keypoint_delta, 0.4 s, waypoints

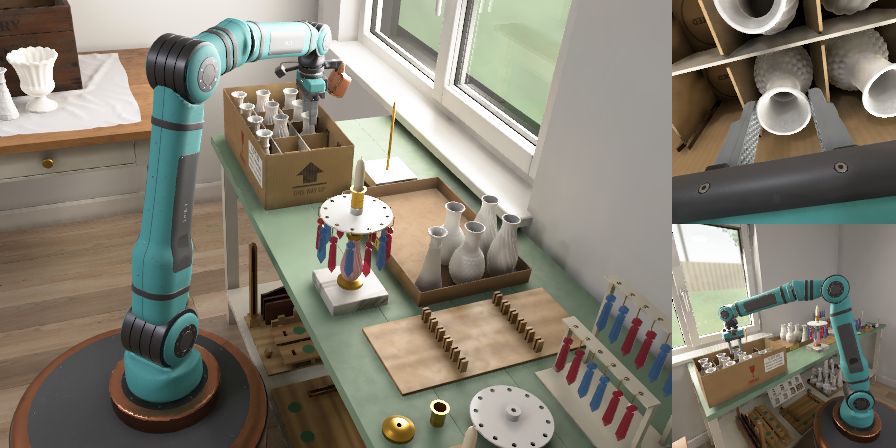R -26 814 1782, 0 100 0, -36 0 93, 45. Base. Camera 962, 3 55 83, 100 -6 0

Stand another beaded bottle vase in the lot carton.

R500501500506501485495500516 B501501500
